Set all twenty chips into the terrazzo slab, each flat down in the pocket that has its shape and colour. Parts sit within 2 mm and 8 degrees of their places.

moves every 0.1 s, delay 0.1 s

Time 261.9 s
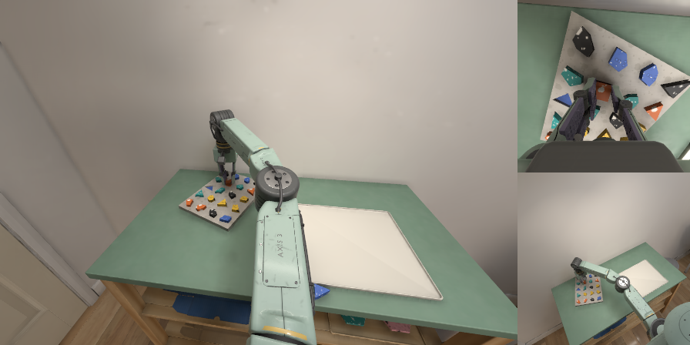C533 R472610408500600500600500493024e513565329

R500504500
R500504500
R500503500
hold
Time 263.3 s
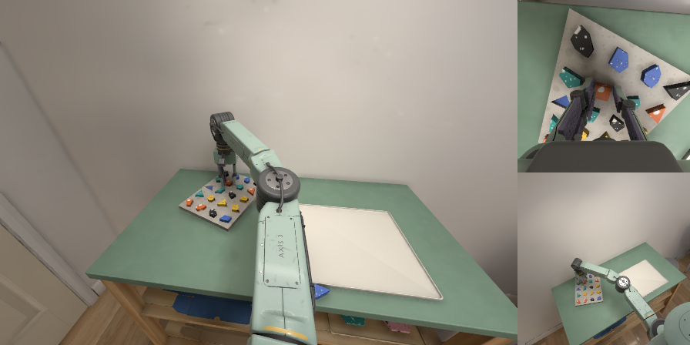C533 R472611408500600500600500493031e514565329

R506486491500501500520
R513491481
R520495471500501500500
R525497462
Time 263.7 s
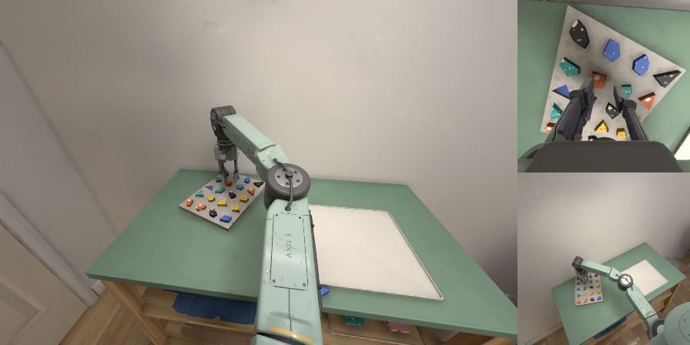C533 R475605403500600500600500492036e521563328

R529498455499501500500
R531499452499502500500e557491473
R531501452e552489470
R531501452498501501500e547494469
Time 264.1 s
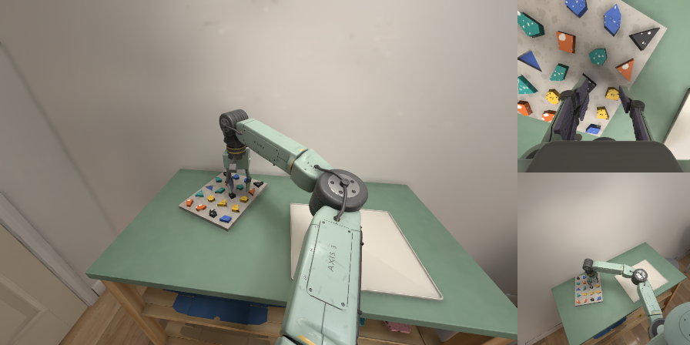C533 R487605385501600501600500490051e547561319

R530500453498501501500e543499468
R531500452
R531500452498501500500
R531500452498502500500
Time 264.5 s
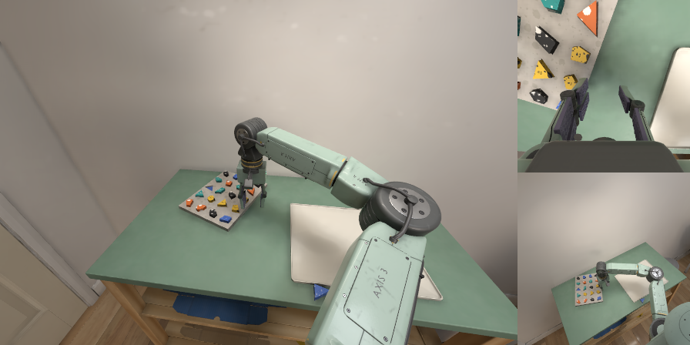C533 R500605364500600501599500489051e566559304

R532500452
R531500453499501500500
R531500452499502500500e527489447
R531500452e524487443
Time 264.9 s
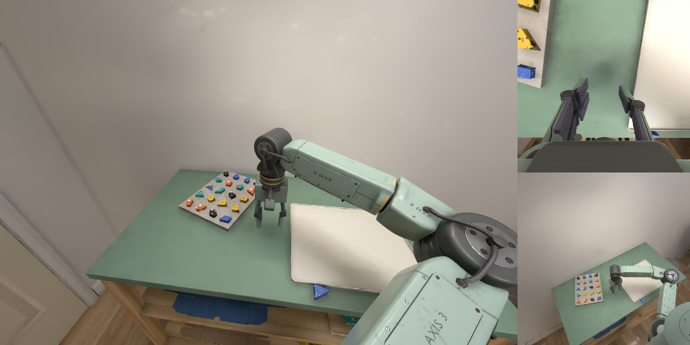C533 R514605344500600501599500487051e581561286

R531499453499501500500e521499445
R531500453498501500500e519507445
R530500454498501500500e515506442
R531502453499501500500e508497433
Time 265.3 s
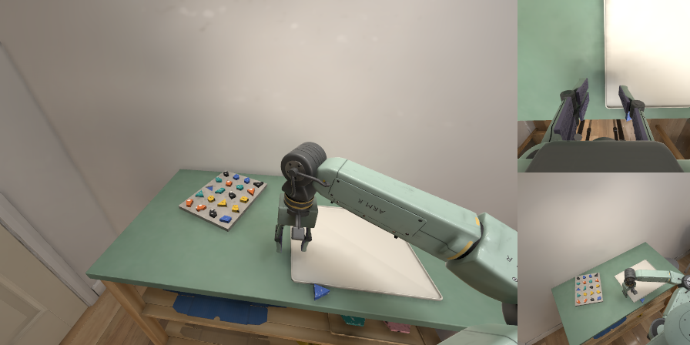C533 R527605323500600501599500485051e591559261

R528505457499501500500e504499435
R523508465499501500500
R516510476499501500500
R509509487
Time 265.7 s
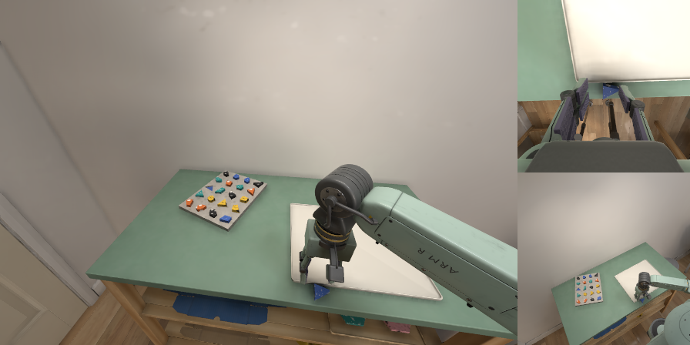C533 R539607305500600501599500483051e594561234

R503505496
R501502499
R500501500
hold
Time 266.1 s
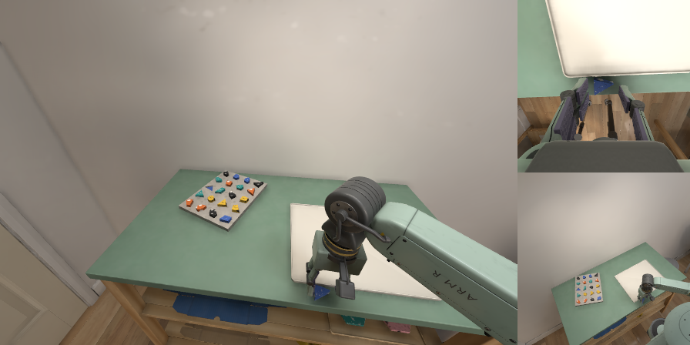C533 R541609301500600500598500483051e594564229

hold
R500504500
R500507500
R500508500
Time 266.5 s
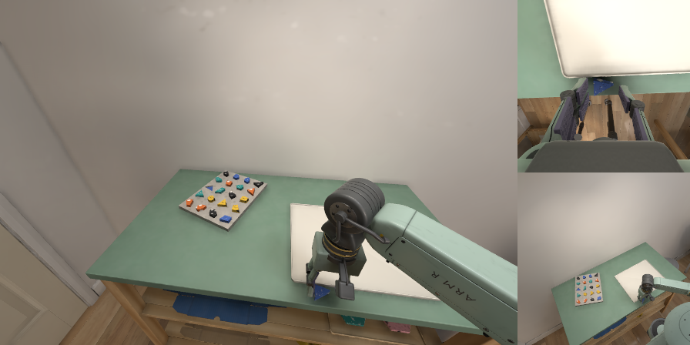C533 R541611302500600500598500483051e594564230

R500507500500500500478
R500505500
hold
R500501500
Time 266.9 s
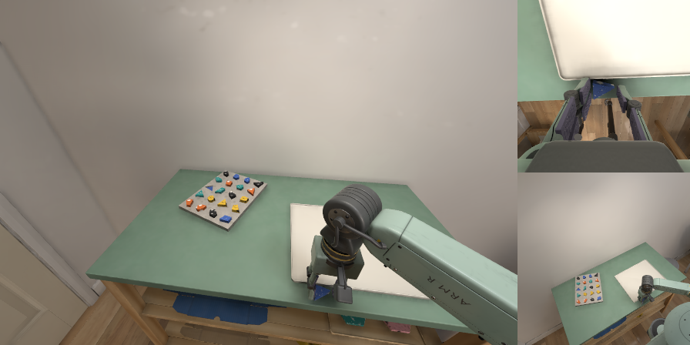C533 R541613302500600500598500483040e594565230

hold
hold
R500490500500500500493
R500481501500501500504
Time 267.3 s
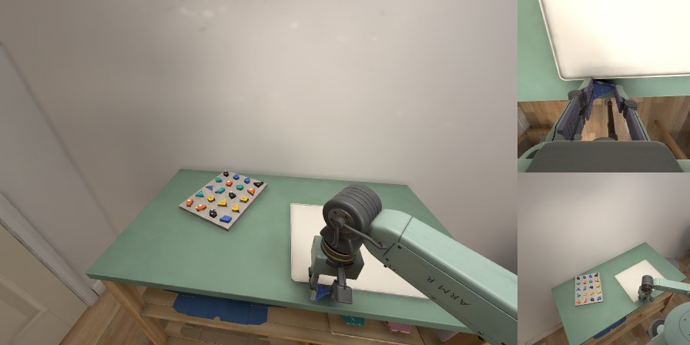C533 R541613301500600500598500483035e594566230

R497477503
R493479507500502500500
R486485516500506500500e496478523
R478491526500509500500e495475536
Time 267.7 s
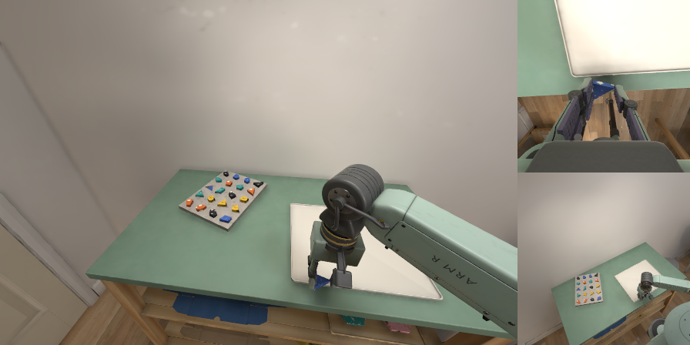C533 R539603304500600500598500480035e593560232

R470496534500510500500e492474548
R466499538500511500500
R465500540501512500500
R465500541502512501500e486498557
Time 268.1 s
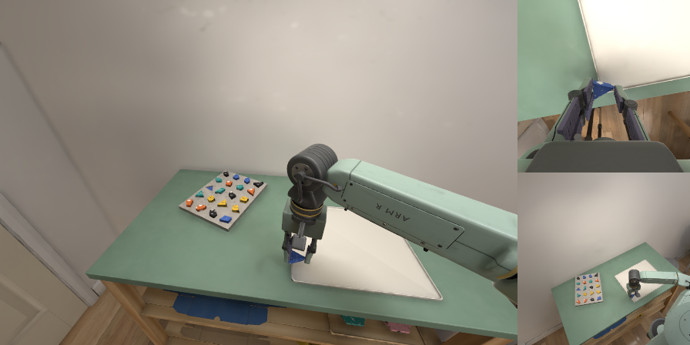C533 R526602319501600499593499464035e590549252

R465500540501512501500e484503556
R464501540501512501500e480507556
R464500540501512500500e477508554
R464500541501512500500e473503548
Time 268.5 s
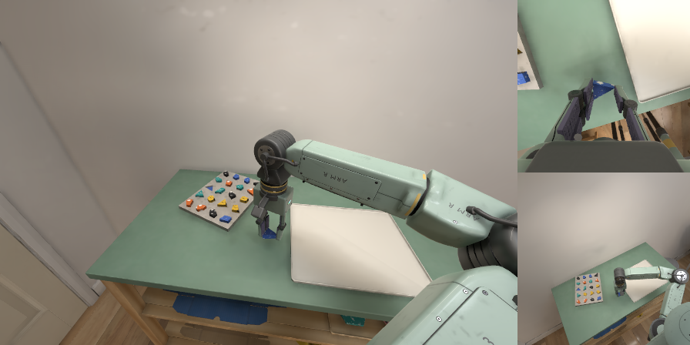C533 R510602336500600499585499448035e582548277

R465501540501512500500
R464501541501512500500
R465500540501511500500
R465500540501511500500
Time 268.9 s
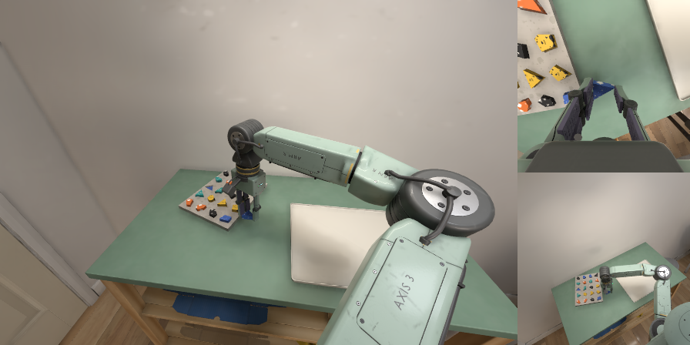C533 R495602354501600499575499433035e568547297

R465501541501512500500
R465501540502512500500
R465501540502512501500
R466501540501512501500
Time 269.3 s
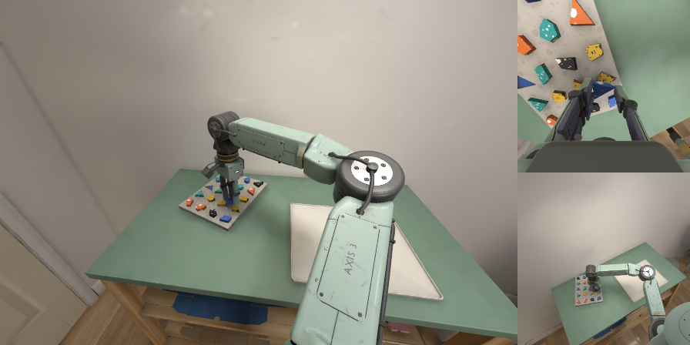C533 R479602371501600499562499421035e550547312

R466501540501512500500
R466502540501511500500
R465504540501512500500
R468507537502511500500
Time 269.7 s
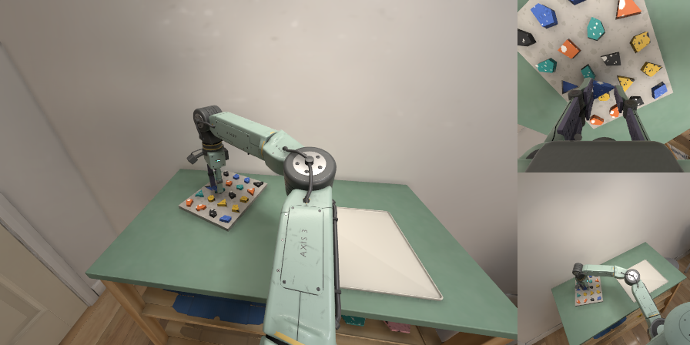C533 R464602389500600498547499412035e528550323

R475511530502509500500
R483514522501507500500
R491513512501504500500
R497509505
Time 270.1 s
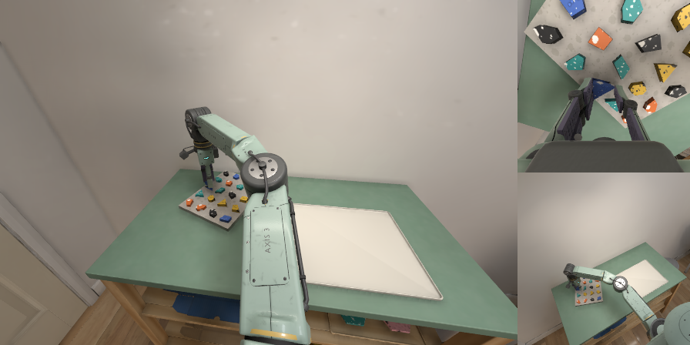C533 R454606400500600499535499406035e507556328

hold
hold
R501501500
hold
hold
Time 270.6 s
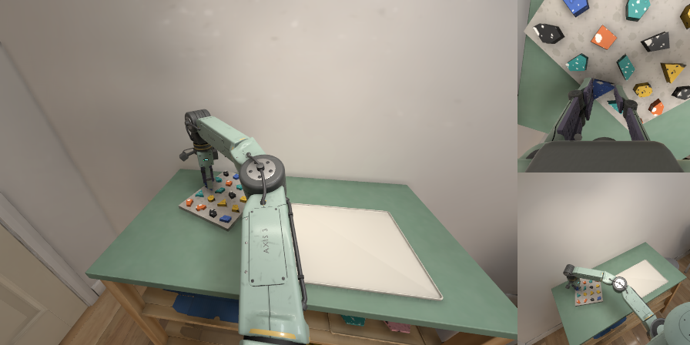C533 R454608401500600500535500406035e507557328

hold
R500501500
R499502500
R499504500
R499505500
R500504500
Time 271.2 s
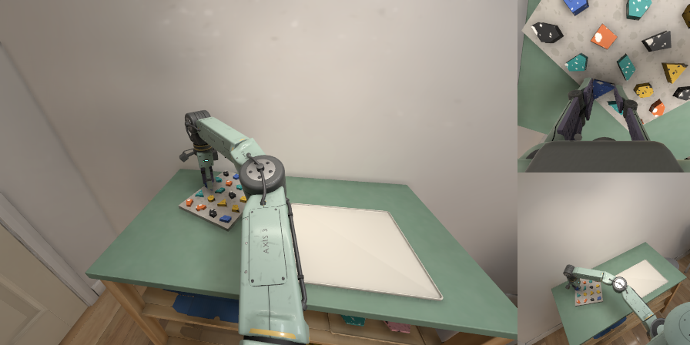C533 R454609401500600500535500406035e507558328

R500504500
R500503500
hold
hold
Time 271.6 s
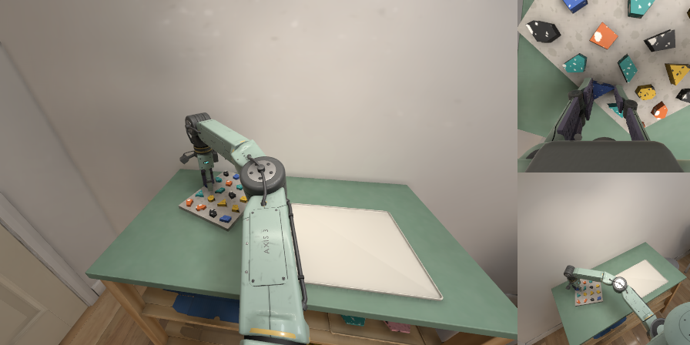C533 R453611401500600500535500406035e507559328

R500500500500500500515
R500500500500500500507
hold
hold
